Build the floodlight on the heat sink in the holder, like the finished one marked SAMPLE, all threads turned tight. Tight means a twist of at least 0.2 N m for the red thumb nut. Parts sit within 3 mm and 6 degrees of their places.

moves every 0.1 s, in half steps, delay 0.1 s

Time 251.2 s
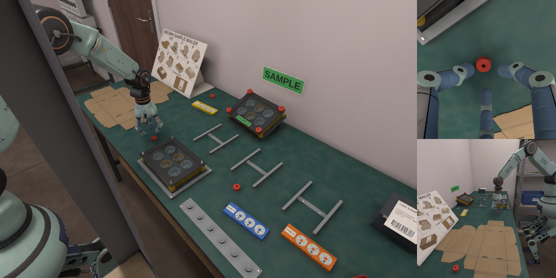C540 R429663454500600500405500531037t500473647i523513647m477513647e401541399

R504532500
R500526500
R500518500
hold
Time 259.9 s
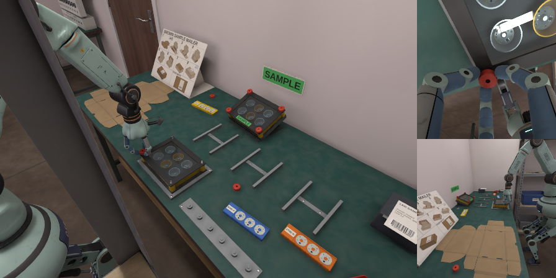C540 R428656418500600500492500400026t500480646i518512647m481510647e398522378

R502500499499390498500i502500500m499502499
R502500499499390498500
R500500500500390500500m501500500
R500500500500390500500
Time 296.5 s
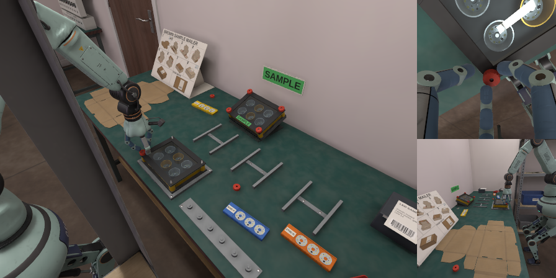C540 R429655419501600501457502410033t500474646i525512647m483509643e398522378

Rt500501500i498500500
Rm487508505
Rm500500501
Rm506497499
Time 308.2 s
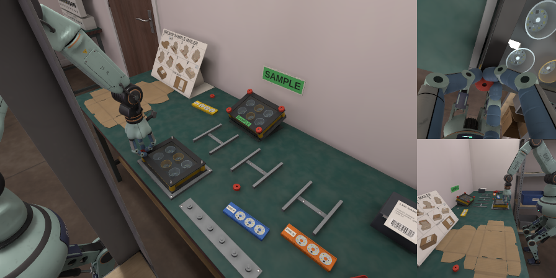C540 R429657419500600501544501410011t500486644i509498642m498517643e399523379

R486498492498540501500t500515492i481496487m508480490
R486498492498526501500
R487496494499520503500
R487496494499520503500
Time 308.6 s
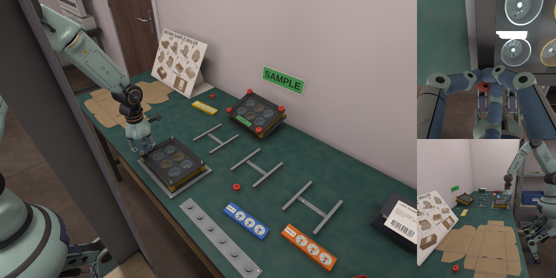C540 R429657419500600500518500402008t500488644i508495641m508511637e399523379

R489498493498520501500t500515492i482500490m501485495
R493502492498528501500m503487495
R495504491498546501500t500513493i483502492m502489496
R495504491499556503500t500493504i501512507m487498510
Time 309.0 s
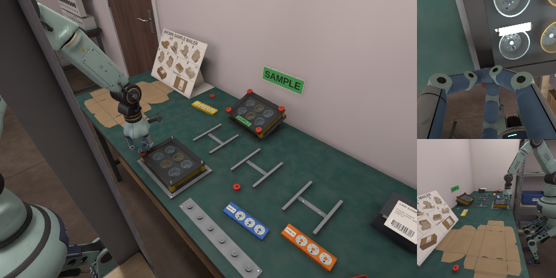C540 R428656419500600500497500400003t500490643i506492640m507505637e398523379

R495504491501560502500
R497504493498550501500t500493503i499512506m488498509
R498508494498526501500i496511504m491499507
R496510495t500505498i494510501m493499503
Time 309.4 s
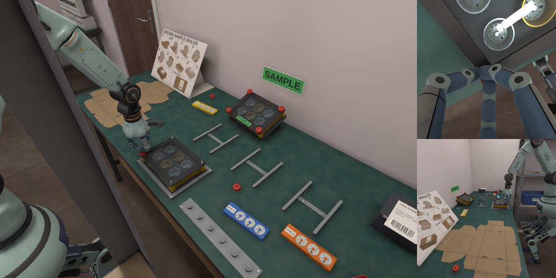C540 R428655419500600501459501409007t500483647i508491643m504502641e398522378

Rt500515494i485505494m503494497
Rt500522489i477500486m511489489
Rt500522488i475499484m513488488
R500500500500500500500t500519489i476500486m512489489
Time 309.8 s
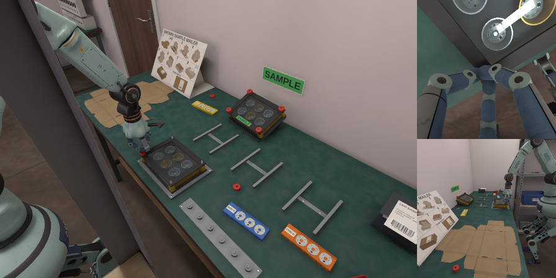C540 R428656418501600501458501409004t500486646i508491642m505502640e398522378

Rt500515492i480502491m507492494
Rt500510495i485505495m502494498
Rt500505497i490507499m497496501
Rt500504498i492508500m495497502
R500500500500500500500
Rt500506498i491507499m497496501
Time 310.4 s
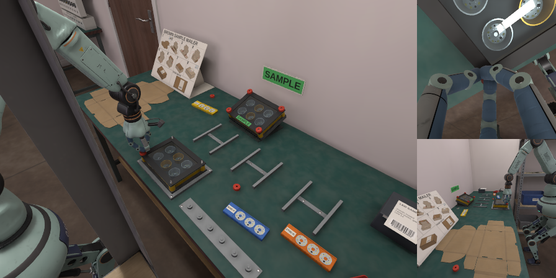C540 R429655419501600501457501410004t500486646i509493644m504503641e398522378

Rt500507497i489506497m499495500
Ri488505497m501494499
Rt500509496i487504496m502493498
Rt500507496i490502496m501496499
Rt500499498i498507499m491501502
Rt500490500i510514502m480508504
Rt500486501i516518503m475511505
Ri515517503m475510505
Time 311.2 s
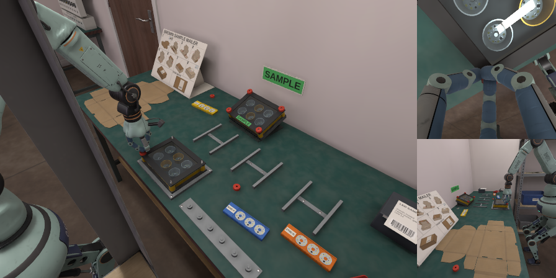C540 R429655419501600501457501410009t500482646i513498644m497506642e398522378

Rt500494501i509513502m477509505
Rt500499500i503505501m478509505
Ri500502500m480508505
R497506499m481508505
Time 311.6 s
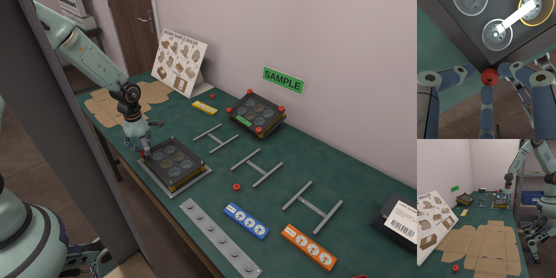C540 R429655419501600501457501410033t500473647i524514647m483511643e398522378

R494502496498500501500m501500501
R493500494496480501500m508497499
R497500497498444501500m510496499
R500502500500416500500m507497499
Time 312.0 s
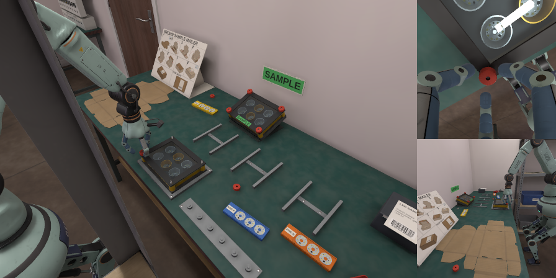C540 R428655418500600499469499405040t500474647i523513646m472515647e398522378

R502502499500406500500
R500502500500406500500
R500502500500406500500
R500502500500404500500
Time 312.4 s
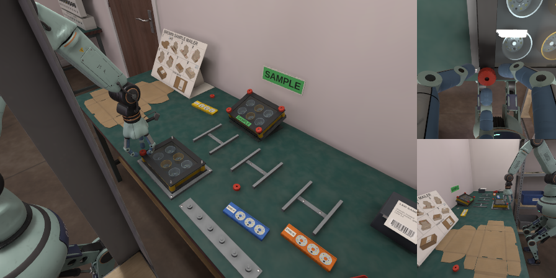C540 R428656418500600500529500404037t500474647i523513646m477513647e398522378

R500502500500406500500
R500502500500406500500
R500502500500404500500
R500502500500424500500
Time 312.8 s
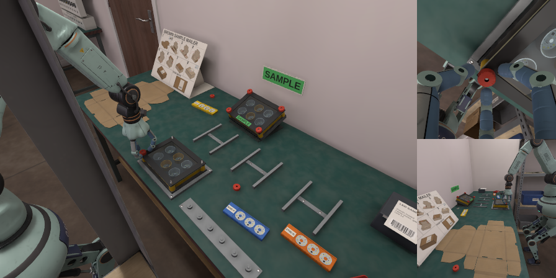C540 R428656418500600500585500447037t500474647i523513646m477513647e398522378

R500502500500460500500
R500500500
hold
hold
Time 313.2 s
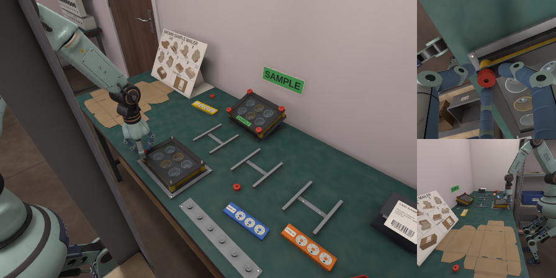C540 R428657418500600500598500480037t500474647i523513646m477513647e398522378

R499502498
R499504496
hold
hold
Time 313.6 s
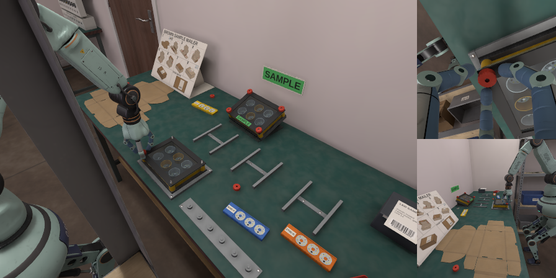C540 R427657417500600500598500480037t500474647i523513646m477513647e398522378

Rt500506500i496498500m504498500
hold
Ri496498500m504498500
Rt500506500i496498500m505497500
Rt500505500i496498500
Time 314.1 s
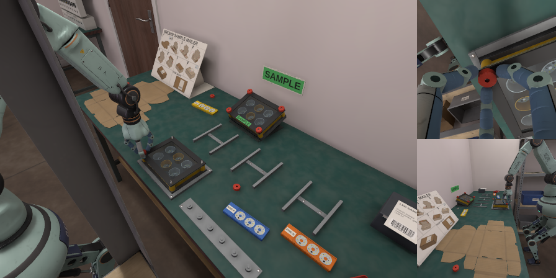C540 R427657417500600500598500480028t500479647i520512646m480511647e398523378

Rt500506500i496498500m504497500
Rt500500499i496497500m505497500
Rt500511495i488493494m513493494
Rt500521488i476486484m524486483
Rt500529482i468481474m532481473
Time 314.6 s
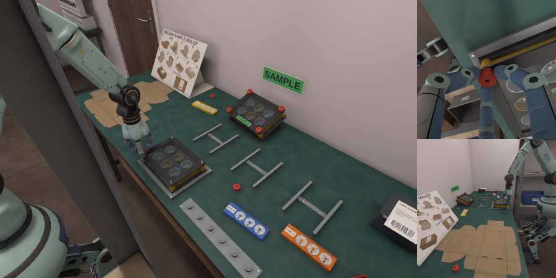C540 R427657417500600500598500480021t500482647i517510647m484509648e398522378

Rt500528483i469482476m531482475
Rt500527484
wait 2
R500498500500514500500
R500498500500528500500
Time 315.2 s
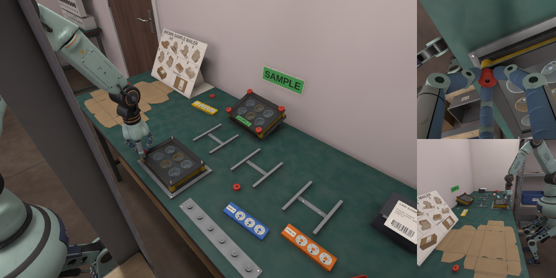C540 R427657417500600500598500480018t500484646i516509646m485509646e398523379

R502498499500532500500
R503498501500532500500
R501498502500534500500t500526484i467486476m528479476
R501498502500534500500m526478477
